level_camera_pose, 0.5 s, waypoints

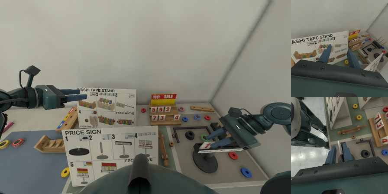R 268 390 182, -60 80 -3, -5 0 100, 22. L -287 267 331, 51 48 71, 81 0 -59, 50. Base. Camera 1445, 0 65 76, 100 0 0
R567597295440580497495500600022 L428567333551548571581500441050 B500500500

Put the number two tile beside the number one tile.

R583593312438578512515497599022
